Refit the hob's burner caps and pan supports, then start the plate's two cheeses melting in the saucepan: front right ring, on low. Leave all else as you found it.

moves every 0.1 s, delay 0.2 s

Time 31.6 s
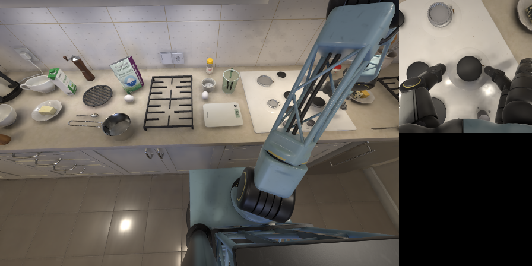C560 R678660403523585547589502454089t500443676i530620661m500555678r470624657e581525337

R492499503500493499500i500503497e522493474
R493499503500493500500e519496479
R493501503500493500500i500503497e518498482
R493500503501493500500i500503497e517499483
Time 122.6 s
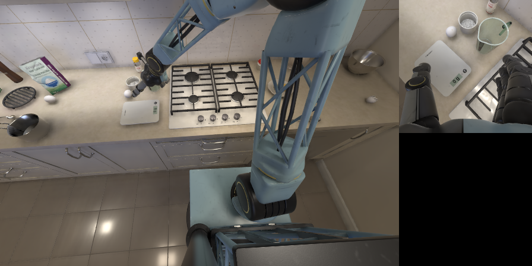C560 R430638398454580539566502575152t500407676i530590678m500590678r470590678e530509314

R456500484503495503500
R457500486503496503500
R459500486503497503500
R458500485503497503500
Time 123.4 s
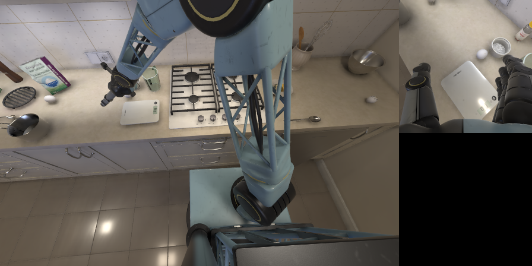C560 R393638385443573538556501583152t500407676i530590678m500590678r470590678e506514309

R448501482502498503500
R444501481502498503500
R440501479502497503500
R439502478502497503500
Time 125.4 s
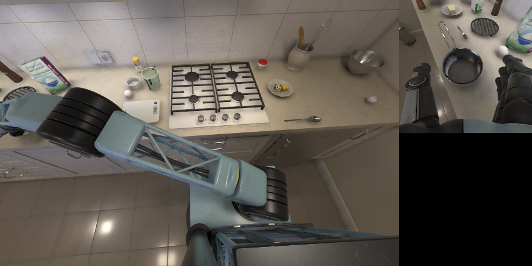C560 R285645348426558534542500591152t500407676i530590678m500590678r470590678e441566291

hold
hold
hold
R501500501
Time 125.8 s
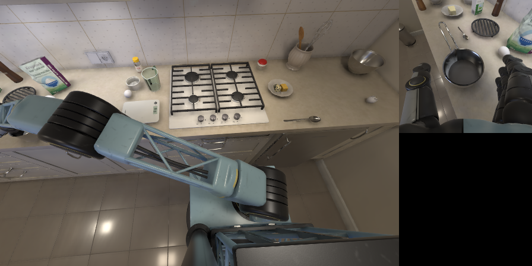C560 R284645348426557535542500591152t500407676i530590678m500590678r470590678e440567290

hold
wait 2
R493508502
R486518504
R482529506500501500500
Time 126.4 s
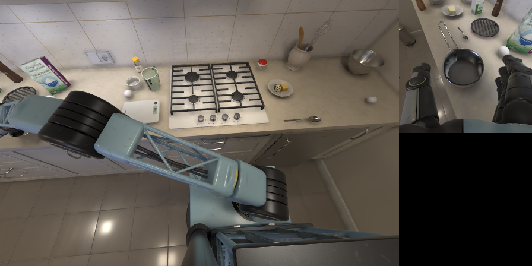C560 R284646348426557535542500591152t500407676i530590678m500590678r470590678e439569291

R482531507
R485532506
R488533506
R491528504
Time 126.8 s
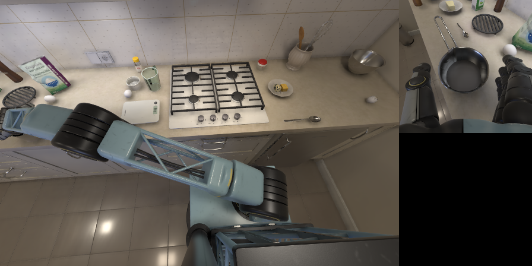C560 R278655350426558535543500590152t500407676i530590678m500590678r470590678e435580293

R494520503
R497511502
R499505502501500500500t500501500
R500499501
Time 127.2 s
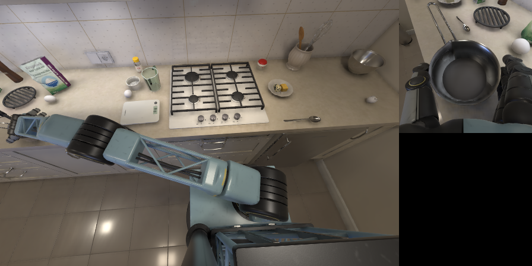C560 R273667352426557535543500590152t500406676i530590678m500590678r470590678e431594295

hold
hold
R500500499
R500500498
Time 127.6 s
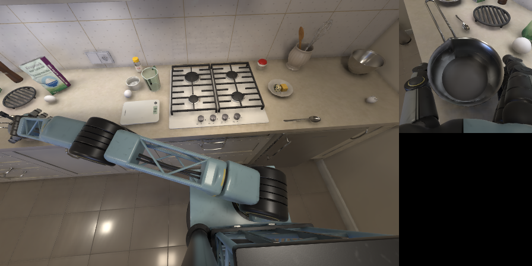C560 R273668352426557535543500590152t500407676i530590678m500590678r470590678e431595295

R500500498
hold
hold
R500499500
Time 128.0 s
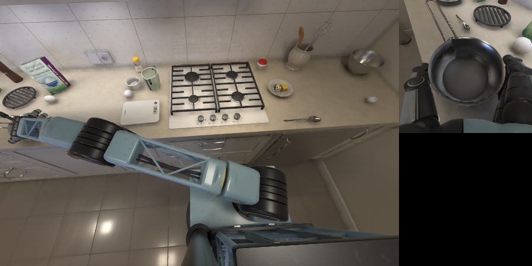C560 R273668352426557535543500590152t500407676i530590678m500590678r470590678e430595294

hold
Rt500504500i500496500m500497500r500496500
Rt500507500i500493500m500493500r500492500
Rt500510500i500490500m500491500r500490500
Rt500511500i500490500m500490500r500490500
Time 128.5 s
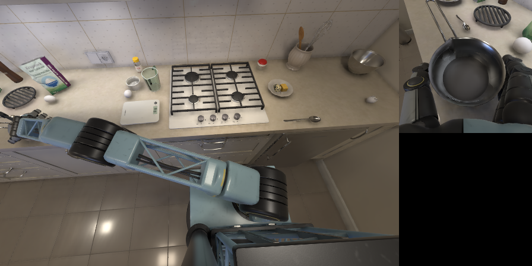C560 R273668352426557535543500590152t500411676i530586678m500587679r470586678e430595294

Rt500510500i500494500m500490500r500490500
Rt500508500i500503500m500489500r500489500
Rt500506500m500490500r500490500
Rt500495500i500499500m500501500r500501500
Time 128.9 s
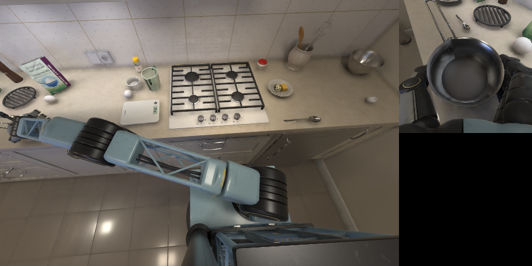C560 R273668352426557535543500590130t500422676i530578678m500576679r470575678e430595294

Rt500506503i500491501m500498501r500498501
Rt500518504i500485502m500493502r500493502
Rt500527504i500485502m500488502r500486502
Rt500524503m500488502
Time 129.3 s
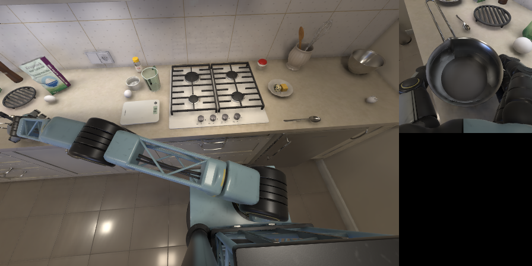C560 R273668351426557535543500590129t500422677i530576679m500574679r470572678e430595294

Rt500525502i500485502m500485501r500484501
R501500502
R501497502
R501491501
R502483500
R504475500
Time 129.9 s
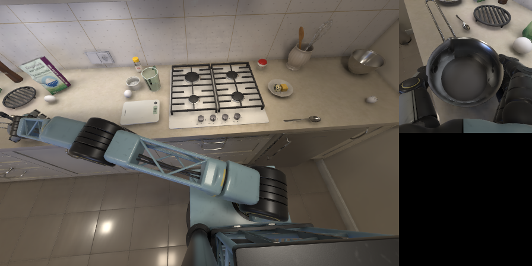C560 R273668352426557535543500590127t500423677i530575678m500573678r470571678e431595295

R508468499
R512463500
R520464502
R532473506
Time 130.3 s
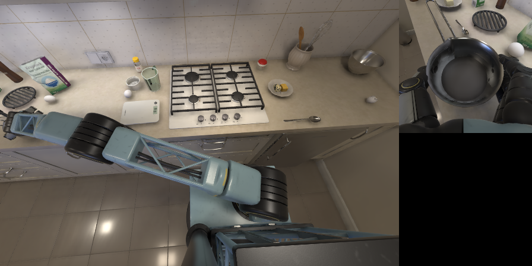C560 R275660352426557535543500590127t500423677i530575678m500573678r470571678e432588294

R543485508
R549493509500501500500
R552497510
R552499510500501499500
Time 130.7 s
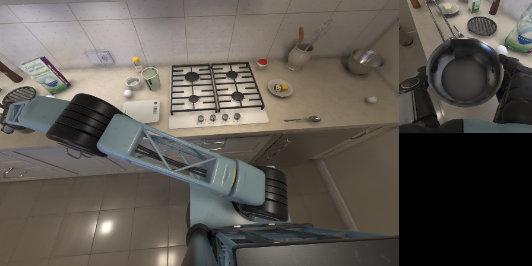C560 R289649355426557536543500590127t500423677i530575678m500573678r470571678e442564292

R552499511500501499500
R552500511
R552500511500502499500e521471494
R552500511e520474493
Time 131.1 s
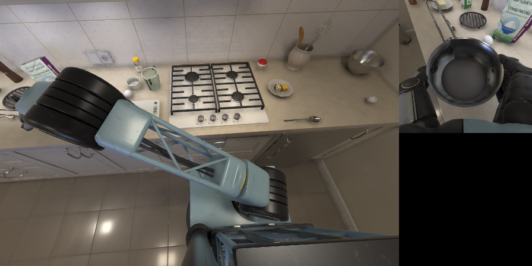C560 R307649358426557537544499590127t500423677i530575678m500573678r470571678e449552290

R552500510e521475495
R552500511e521476499
R552499511500501500500e522477500
R551499510
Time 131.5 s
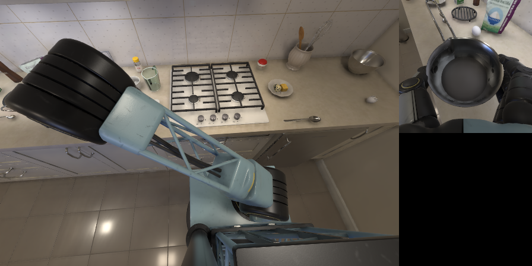C560 R331649364427557538546499589127t500423677i530575678m500573678r470571678e460538287

R552500510500502499500
R552500512
R552500511e522483504
R552499512500501500500e522484504
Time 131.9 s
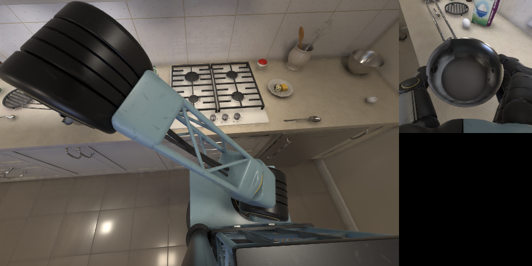C560 R349649367427557539547499588127t500423677i530575678m500573678r470571678e467531288

R552499511e522484505
R551500511
R552500511500501499500
R552500512
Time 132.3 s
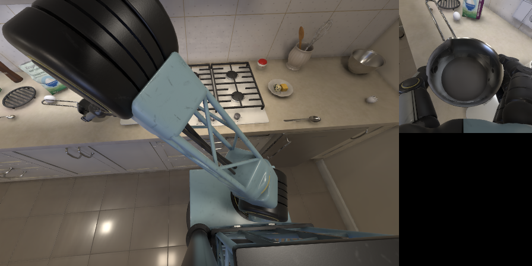C560 R371649372428557540548499588127t500423677i530575678m500573678r470571678e476524289

R551499511500501500500e522489506
R551500511500501500500
R551500511
R552500511500501500500
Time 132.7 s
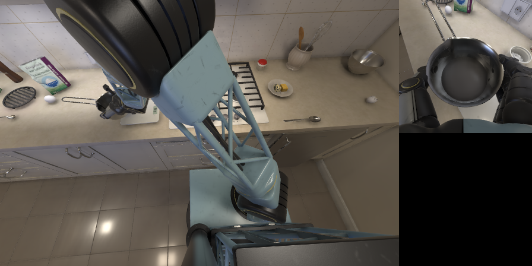C560 R394649377429557541549499587127t500423677i530575678m500573678r470571678e488517292

R552499512500501500500e520491507
R551500510500501500500e519492505
R551499511500501500500e520493507
R552500511500501500500
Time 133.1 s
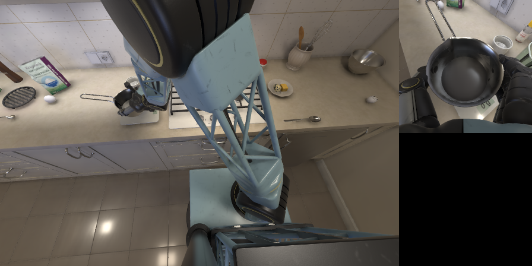C560 R415650381429557542550498587127t500423677i530575678m500573678r470571678e497514296

R552499512
R551500511500501500500
R551499511e518496507
R551499510500501500500
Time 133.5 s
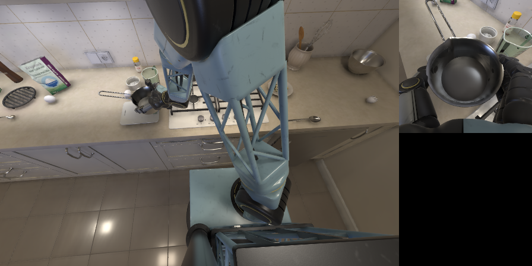C560 R434650385430556543551498586127t500423677i530575678m500573678r470571678e503511299

R552499510
R552500512500502500500
R552500511
R550499510e513499511
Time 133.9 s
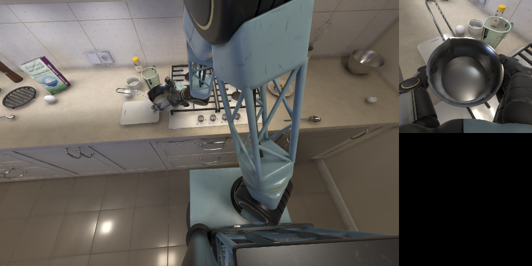C560 R455649389430556544552498585127t500423677i530575678m500573678r470571678e511510302

R551499511500501500500e512500511
R551500511
R552500511500501500500
R552499511500501500500
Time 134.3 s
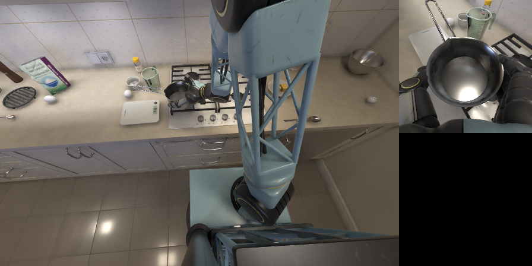C560 R476650394431556545553498585127t500423677i530575678m500573678r470571678e517509307

R551500510500501500500
R551500511500502500500e510505516
R551500511
R551499511501501500500
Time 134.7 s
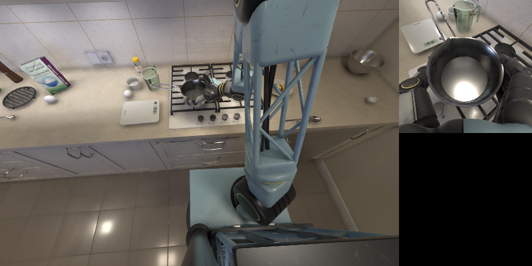C560 R497650398431556546554497584127t500423677i530575678m500573678r470571678e524510313

R552500511
R551499511500501500500
R551500510
R551499510500502500500e513510522
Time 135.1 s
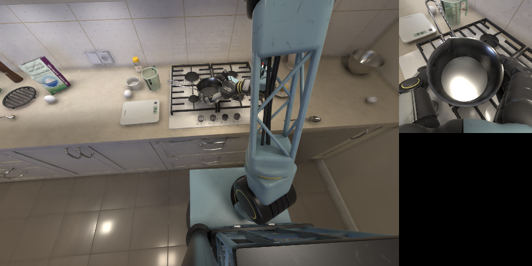C560 R521650403432556547555497583127t500423677i530575678m500573678r470571678e530514323

R551500511
R550500511
R549500510501501500500
R544499509
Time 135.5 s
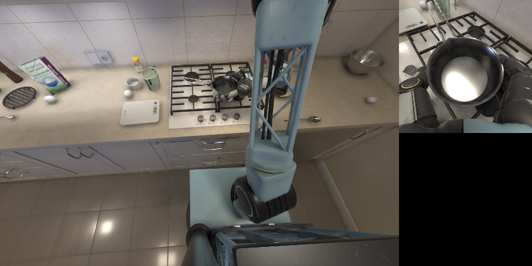C560 R539650407433556548557497582127t500423677i530575678m500573678r470571678e534517330

R534499507t500524502m500485502
R524499505500501500500
R516499503
hold
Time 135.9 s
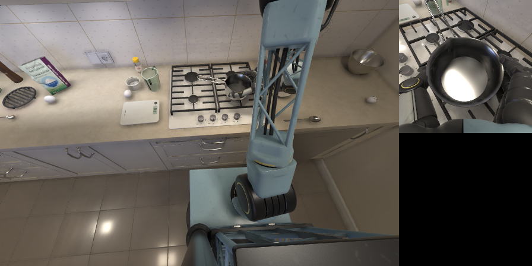C560 R557651411433556549557496582127t500423677i530575678m500573678r470571678e542521338

hold
hold
hold
hold
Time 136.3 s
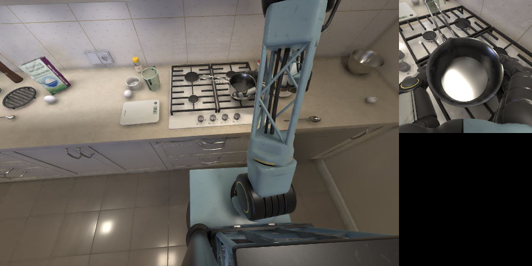C560 R561651412434556550558496581127t500423676i530575678m500573678r470571678e544522339

R500499501
hold
hold
hold
R500505501e497506507
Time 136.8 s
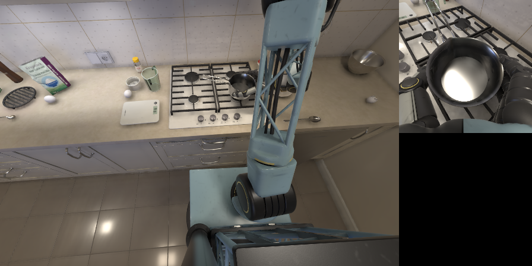C560 R561651412434556550558496581127t500423676i530575678m500573678r470571678e544522339

R499511503499500500500
R499513503
R500510501
R501507499
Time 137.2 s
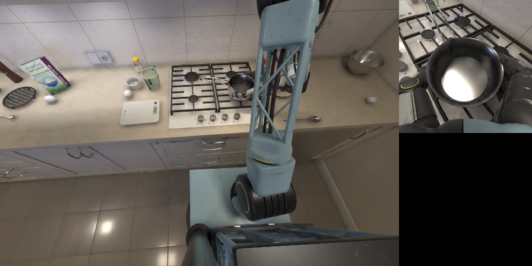C560 R561654413434557549558497581127t500423676i530575678m500573678r470571678e543524342

R500507499
R500504500
hold
hold
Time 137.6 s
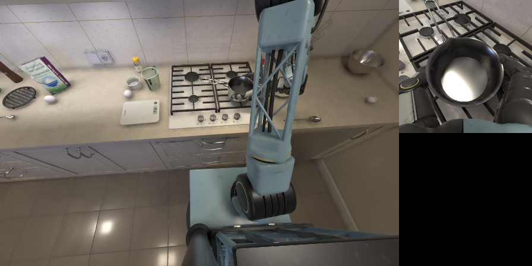C560 R561656413434557549558497581127t500423676i530575678m500573678r470571678e543527345

hold
R500503499t500512502i500493501m500492501r500493501
R500503499501500500500t500499500i500500501m500500501r500500501
Ri500501500m500501500r500501500
hold
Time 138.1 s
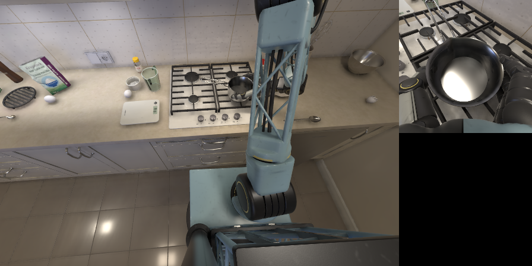C560 R561657413433557549558498581128t500422676i530575678m500573678r470571678e543527345

Rt500500501i500499500m500501500r500501500
Rt500499500i500500501
Rt500495500i500504500m500505500r500505500
Rt500492500i500508501m500508500r500510500
Rt500490500i500511500m500510500r500512500
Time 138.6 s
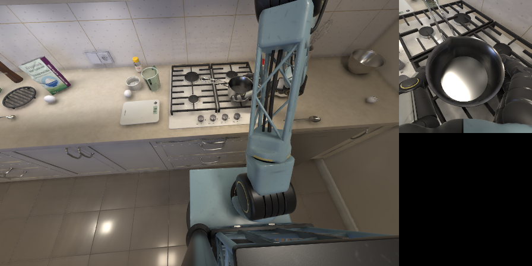C560 R561657413433556549558498581132t500421676i530578678m500576678r470574678e543527346

Rt500491500m500507501r500508501
Rt500495500m500507500r500507500
Rt500497500
hold
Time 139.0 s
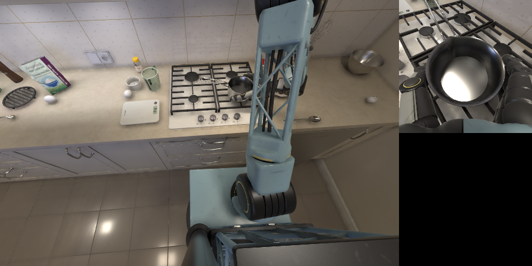C560 R561657413433556549558497581152t500410676i530590678m500587678r470586678e543527346

Rr500501500
R500495500
R500488500
R500478500
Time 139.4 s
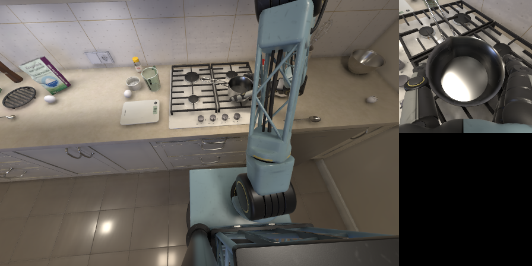C560 R561657413433556549558497581152t500407676i530590678m500591678r470590678e543527346

R500469500
R500465500
R499465499
R500471500
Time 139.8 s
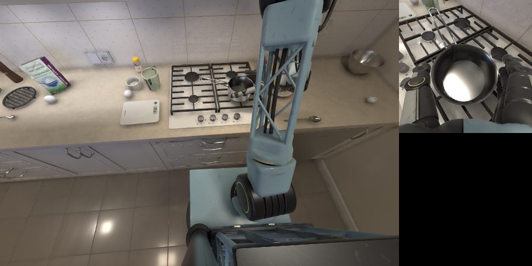C560 R561647413434556549558497581152t500407676i530590678m500591678r470591678e543520336

R500479500
R500488500
hold
hold
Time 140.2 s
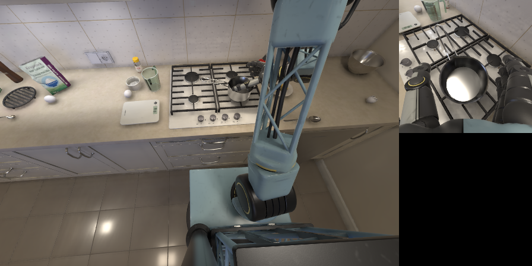C560 R561637413434556549558497581152t500407676i530590678m500591678r470591678e543515328

hold
hold
hold
Ri500502499r500502499
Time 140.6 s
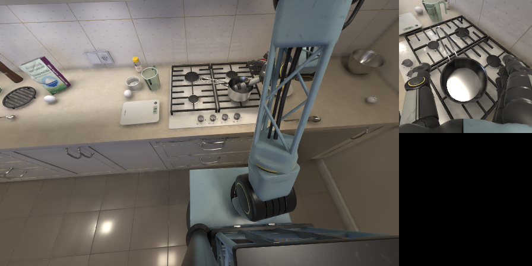C560 R561636413434556549558497581152t500407676i530590678m500591678r470591678e543515328

Ri500511495r500511495
Ri500517491r500523488
Ri500528483r500523487
Ri500523485r500521486
Ri500517487r500513490
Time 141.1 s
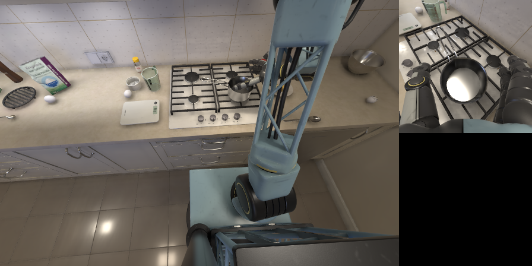C560 R561636413433556549558497581152t500407676i530603672m500591678r470606671e543515328

Ri500508493r500509492
hold
Ri500505496r500505496
R505497502t500503500i500504497m500496500r500504496
